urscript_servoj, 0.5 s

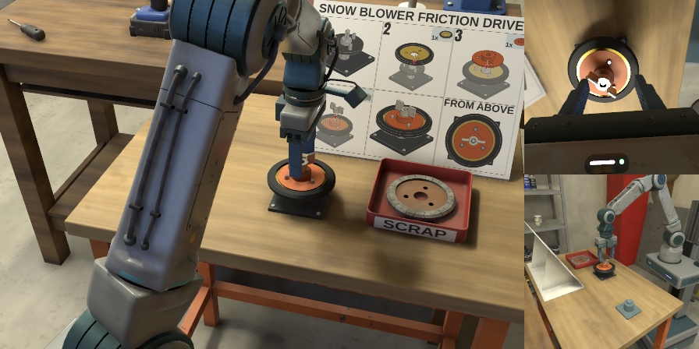R joints 16 25 23 101 -11 57 -86, 554 23 102, -1 1 -100, -99 -14 1, 64. Torso joints 458. Camera -225 -336 718, 69 39 -60, 48 -88 -2
servoj([0.2736, 0.4367, 0.4063, 1.7590, -0.1876, 0.9941, -1.5097])
rq_move(107)
set_torso([0.458])

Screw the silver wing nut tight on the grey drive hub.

servoj([0.3516, 0.3549, 0.4274, 1.8862, -0.1729, 0.9482, -1.6498])
